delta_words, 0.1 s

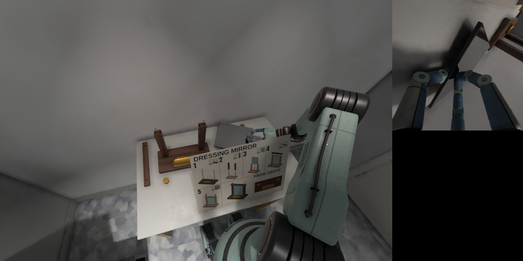R 306 724 488, -80 56 20, -54 -83 14, 5, tips 0 -19 145, 5 4 143, -5 4 143. Base. Camera 759, 0 80 60, 100 0 0

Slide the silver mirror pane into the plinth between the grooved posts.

R left 1 up 8 tipright 1 open 28t500531480i468481467m531480467 B500500500
